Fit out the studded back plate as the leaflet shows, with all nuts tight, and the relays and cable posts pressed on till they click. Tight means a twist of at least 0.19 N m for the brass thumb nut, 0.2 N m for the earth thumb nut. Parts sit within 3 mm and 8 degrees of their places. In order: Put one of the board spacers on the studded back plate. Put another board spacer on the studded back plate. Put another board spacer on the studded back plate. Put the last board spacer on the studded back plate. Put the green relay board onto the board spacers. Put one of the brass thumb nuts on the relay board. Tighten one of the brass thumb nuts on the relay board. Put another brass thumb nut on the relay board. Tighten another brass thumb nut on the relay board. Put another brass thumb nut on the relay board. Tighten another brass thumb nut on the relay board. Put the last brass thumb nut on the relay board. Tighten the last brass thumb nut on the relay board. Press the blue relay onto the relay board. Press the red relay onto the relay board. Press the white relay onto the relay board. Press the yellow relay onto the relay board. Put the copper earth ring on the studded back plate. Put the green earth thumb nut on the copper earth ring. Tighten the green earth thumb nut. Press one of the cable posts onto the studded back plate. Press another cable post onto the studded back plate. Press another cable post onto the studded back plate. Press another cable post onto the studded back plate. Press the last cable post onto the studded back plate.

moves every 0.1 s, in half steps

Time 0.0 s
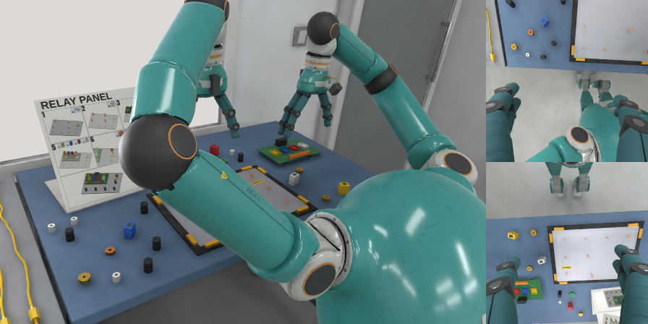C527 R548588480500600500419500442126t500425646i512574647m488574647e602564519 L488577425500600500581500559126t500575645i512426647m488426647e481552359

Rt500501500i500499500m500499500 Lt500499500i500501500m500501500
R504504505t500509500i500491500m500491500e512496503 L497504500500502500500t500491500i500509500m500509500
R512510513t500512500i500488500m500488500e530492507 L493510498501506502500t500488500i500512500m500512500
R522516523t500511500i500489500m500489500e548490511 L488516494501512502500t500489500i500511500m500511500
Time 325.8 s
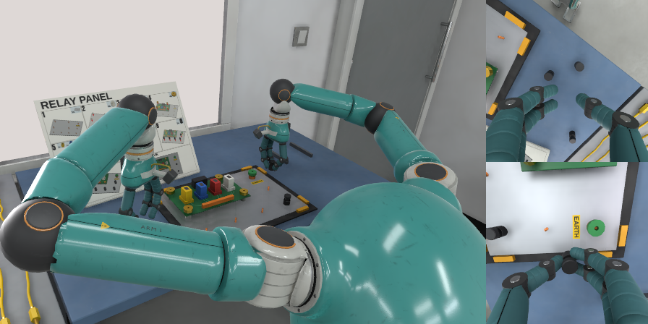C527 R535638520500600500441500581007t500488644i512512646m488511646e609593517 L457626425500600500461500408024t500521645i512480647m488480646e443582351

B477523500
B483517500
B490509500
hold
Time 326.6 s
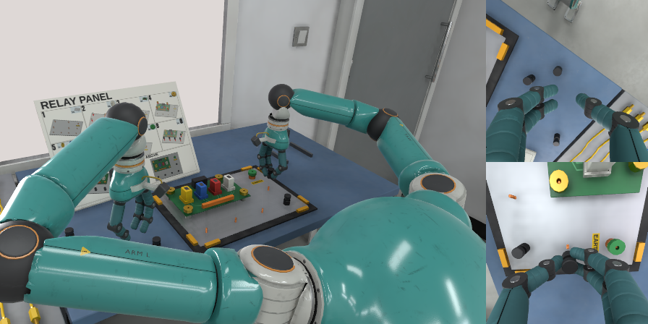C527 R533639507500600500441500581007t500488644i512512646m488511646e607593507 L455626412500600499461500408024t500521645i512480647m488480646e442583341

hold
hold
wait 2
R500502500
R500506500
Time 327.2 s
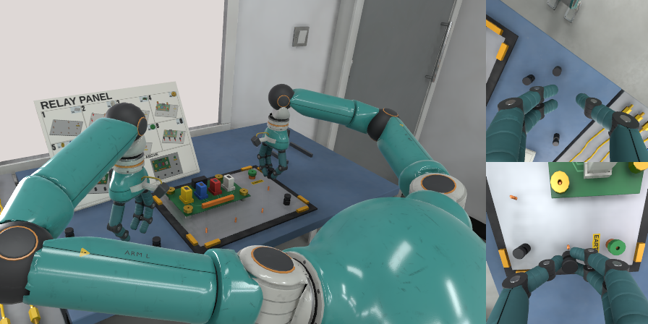C527 R533639507500600500441500581007t500488644i512512646m488511646e607593506 L455626412500600500461500408024t500521645i512480647m488480646e442582340

R500510500
R500510500
R499510498
R497512500
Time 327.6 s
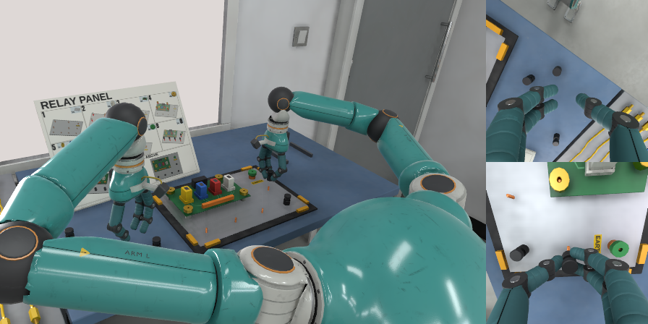C527 R533640507500600500441501581007t500488644i512512646m488511646e607594507 L455626412500600500461500408024t500521645i512480647m488480646e442582340

R498512501
R500510500
R500510500
R500512500
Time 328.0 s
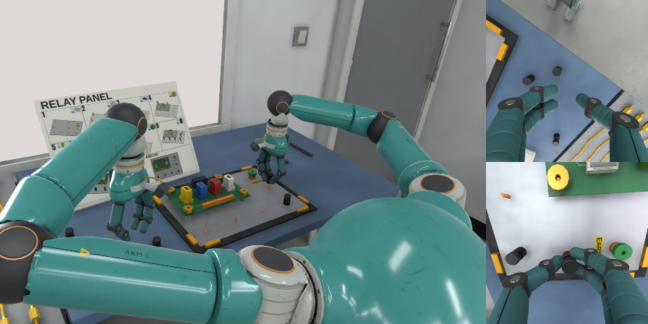C527 R533643507500600500441500581007t500488644i512512646m488511646e607595507 L455626412500600500461500408024t500521645i512480647m488480646e442582340

R499512498
R499510498
R500510500
R500510500
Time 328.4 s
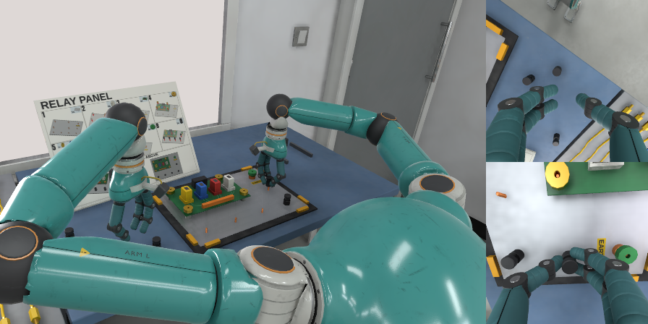C527 R533646507500600500441501581007t500488644i512512646m488511646e607597507 L455626412500600500461500408024t500521645i512480647m488480646e442582340

R500510500
R500510500
R500512500
R500512500t500520490i500483492m500482492
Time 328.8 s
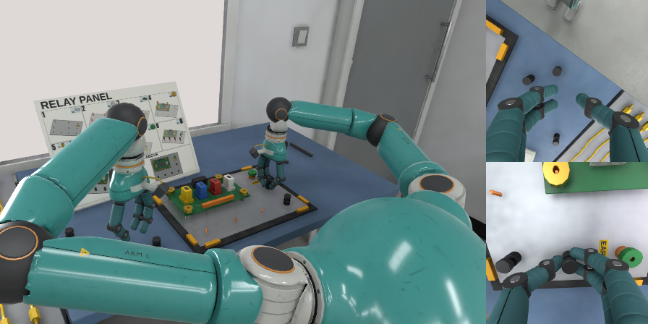C527 R533648507500600500441500581007t500488644i512512646m488511646e608598507 L455626412500600500461500408024t500521645i512480647m488480646e442582340

R500510500
R500510500
R500508500
R500508500
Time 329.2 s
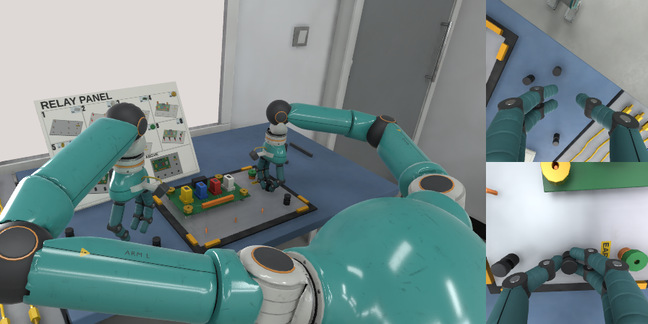C527 R533650507500600500441500581007t500487644i512512645m488511646e608599507 L455626412500600500461500408024t500521645i512480647m488480646e442582340

R500506500
R500502500
R500500500
R500498500
R500496500
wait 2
Rt500513495i500490496m500489496 L501504502
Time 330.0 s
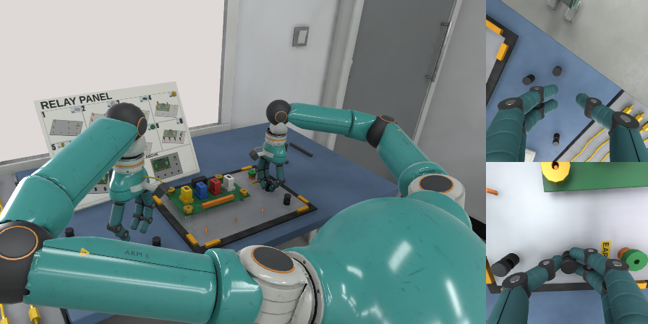C527 R533650507500600500441500581007t500487644i512512645m488511646e608598507 L455626412500600499461500408024t500521645i512480647m488480646e442583340

Rt500502499i500498499m500498499 L505510504
Rt500499500i500501500m500501500 L506518505
R500496500t500498500i500502500m500502500 L508522507
R500482500t500497500i500503500m500503500 L510526510
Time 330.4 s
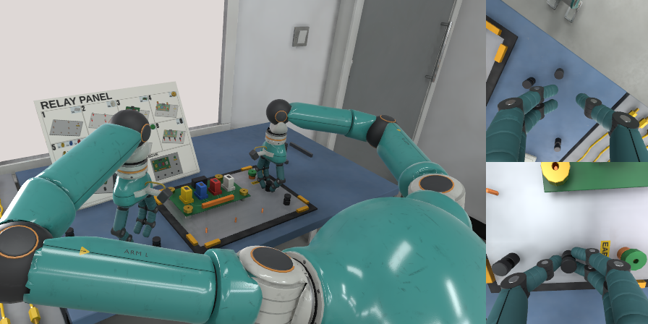C527 R533649507500600500441500581012t500484645i512514646m488513646e608598507 L457630414500600500461500408024t500521645i512480647m488480646e441583341

R500466500t500501499i500499499m500499499 L511530512
R507458500t500494500i500506500m500508500 L510532510
R520458497t500493500i500507500m500510500 L509532508
R549460495m500509501 L508528507
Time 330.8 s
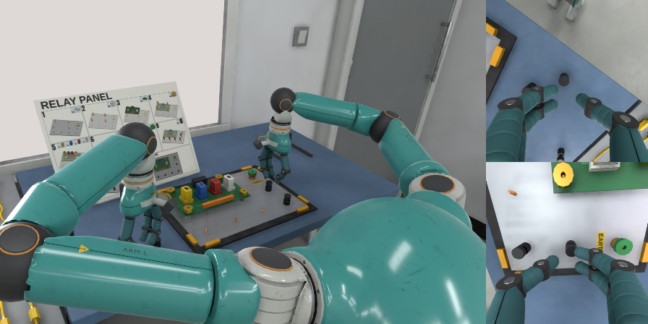C527 R535641507500600500441500581021t500480645i512518646m488519646e609595507 L458636416500600499461500408024t500521645i512480647m488480646e440585344

R576464495i500505501e574476495 L505522504
R592470493m500501500e588476491 L503516500
R597472492e594478485 L500512500
R600474493 L500508500
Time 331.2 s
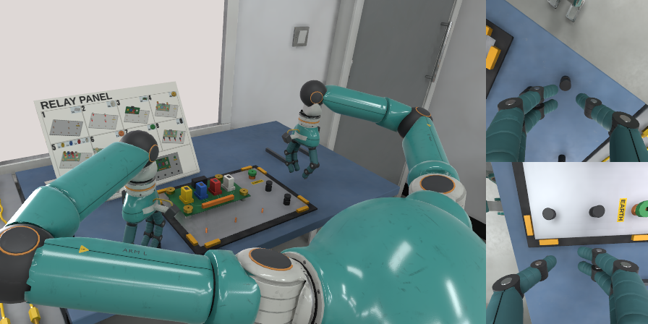C527 R556633505500600500441500581029t500477645i512523647m488523647e628590505 L459640416500600500461500408024t500521645i512480647m488480646e440586344

R600474493
R592476493 L500500500
R584478495t500499501
R564484495
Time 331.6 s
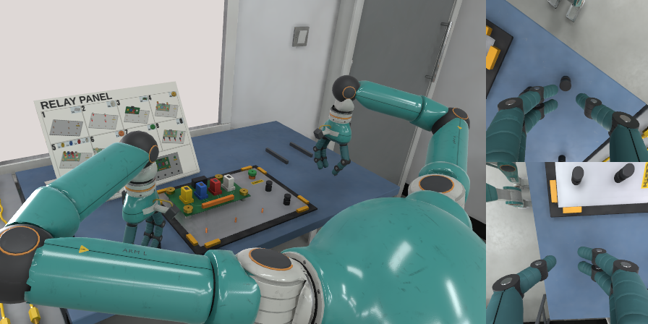C527 R576627504500600500441500581029t500476645i512523647m488523646e647586497 L459640416500600500461500408024t500521645i512480647m488480646e440586344

R542488496
R522494499
hold
hold
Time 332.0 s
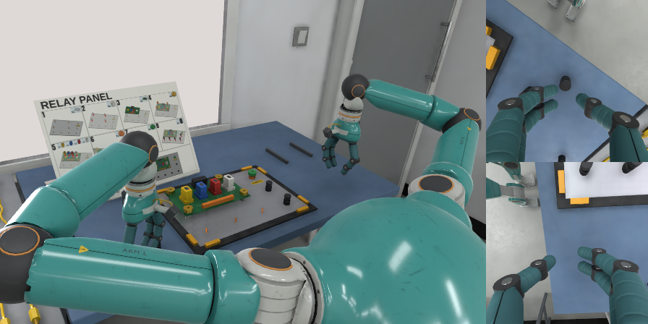C527 R580626503500600500441500581030t500476646i512523647m488523646e653584494 L459640416500600500461500408024t500521645i512480647m488480646e440586344

hold
L508512497
L514526495
L509536496
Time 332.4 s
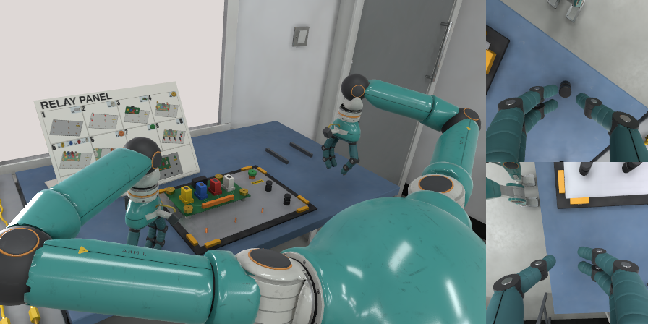C527 R580626503500600500441500581030t500476646i512523647m488523646e653584494 L461644415500600500461500408024t500521645i512480647m488480646e440587344

L503540498
L500536500502500499500
L500528500
L500516500
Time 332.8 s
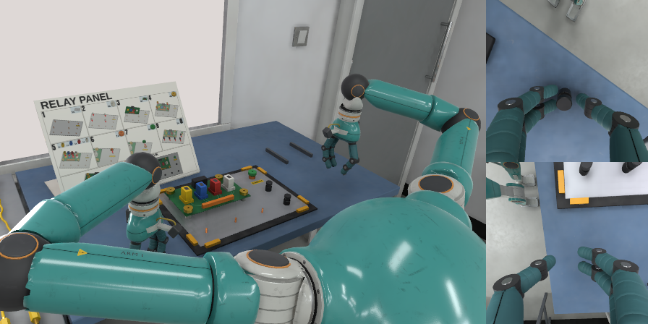C527 R580626503500600500441500581030t500476646i512523647m488523646e653584494 L461651415501600500461500408024t500521645i512480647m488480646e440589343

hold
hold
L500500500t500497500i500505500m500504500
Lt500496500
Li500505500m500504500
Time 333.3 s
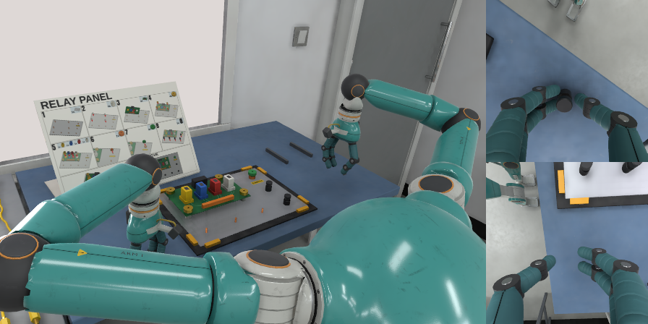C527 R580626503500600500441500581030t500476646i512523647m488523646e653584494 L461651415501600500461500408020t500519645i512482647m488482646e440589343

Lt500496500i500506499m500505500
Lt500496501i500505500
Li500505500m500505500
Lt500501500i500499500m500505500
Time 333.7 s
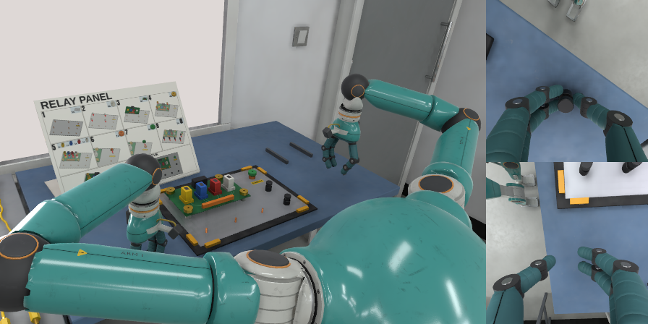C527 R580626503500600500441500581030t500476646i512523647m488523646e653584494 L461651415501600500461500408013t500516646i512487647m488486647e440589343

Lt500492496i500507497m500506498
Lt500482492i500513494m500512495
Lt500481491i500514494m500512494
Lt500484493i500511496
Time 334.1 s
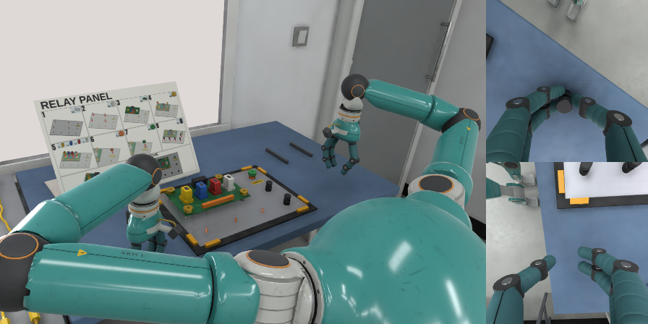C527 R580626503500600500441500581030t500476646i512523647m488523646e653584494 L461651415501600500461500408008t500513644i512489646m488487646e440589343

Li500512495m500513494
hold
hold
L501482502
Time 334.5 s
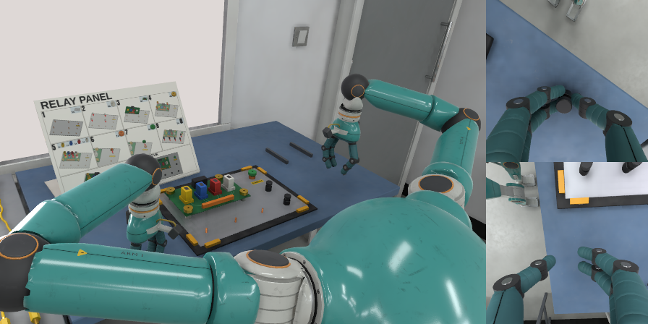C527 R580626503500600500441500581030t500476646i512523647m488523646e653584494 L461651415501600500461500408008t500513644i512489646m488487646e440589343

L505462504500500503500
L521452522
L540450543500500500500e495488559
L556464561
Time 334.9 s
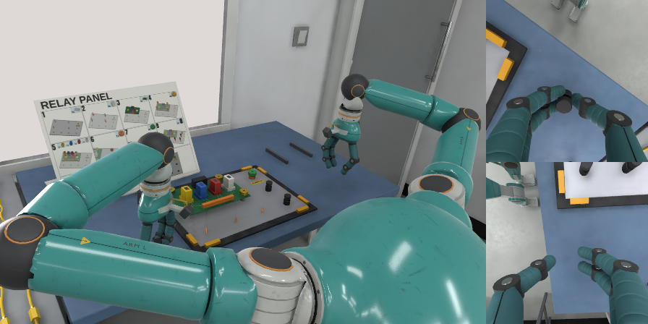C527 R580626503500600500441500581030t500476646i512523647m488523646e653584494 L466642420500600500461500408007t500513644i512490645m488487646e439587350

L567480572
L571492577i500510496
L572496579
L572496579e522498606
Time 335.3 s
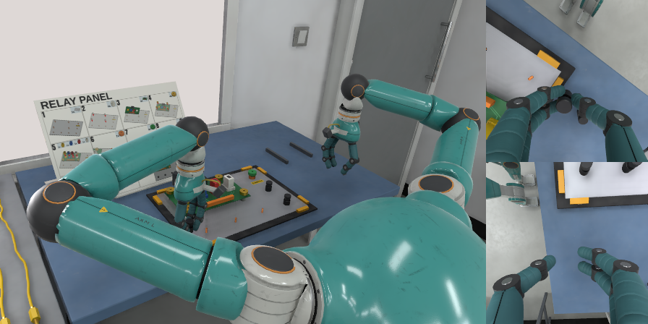C527 R580626503500600500441500581030t500476646i512523647m488523646e653584494 L483639439500600500461499408008t500513644i512489646m488487646e440589375

L571496577
L571498577
L571500577
L568502574
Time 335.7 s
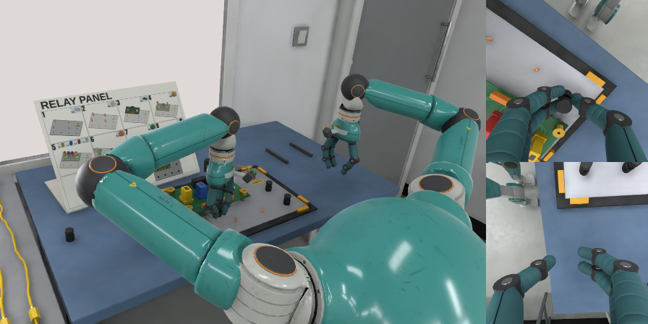C527 R580626503500600500441500581030t500476646i512523647m488523646e653584494 L499639456500600499461499408008t500513644i512489646m488487646e449588397

L561506564t500484493i500512495m500514494
L540516543t500482492i500514495m500516493
L520524523t500483492i500513495m500515493e514504522
L506516508t500486494i500511496m500514494e505500504
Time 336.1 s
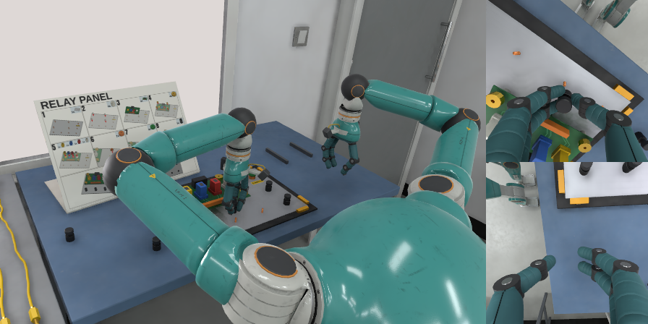C527 R580626503500600500441500581030t500476646i512523647m488523646e653585494 L506642464499600500461499408007t500513644i512489646m488488646e457590409

L501504502e501500502
hold
hold
hold
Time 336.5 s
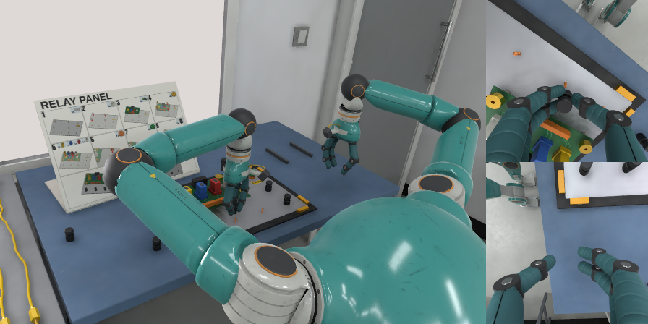C527 R580626503500600500441500581030t500476646i512523647m488523646e653584494 L506643464500600500461500408008t500513645i512489646m488488646e457590409

L505500496
L509502496
L510504497
L509506498
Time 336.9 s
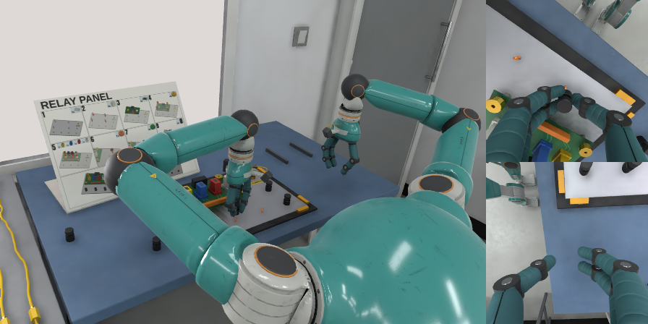C527 R580626503500600500441500581030t500476646i512523647m488523646e653584494 L508643463500600500461500408008t500513645i512489646m488488646e457590409

L504510499
L502510499
L500510500
L500512500
